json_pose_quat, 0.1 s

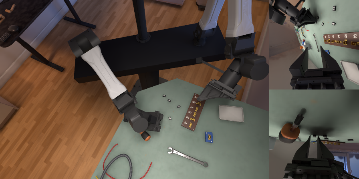R 488 0 15, 28 69 -66, -93 38 0, 23. L 416 187 138, 59 -62 -51, -34 39 -86, 41. Camera 610 -7 738, -41 -10 -90, 10 98 -16
{"right": {"position": [0.488, 0.000, 0.015], "rotation": [0.341, -0.509, 0.757, 0.229], "gripper": 0.023}, "left": {"position": [0.416, 0.187, 0.138], "rotation": [0.190, -0.313, 0.812, -0.455], "gripper": 0.041}}

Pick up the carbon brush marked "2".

{"right": {"position": [0.488, 0.000, 0.013]}}
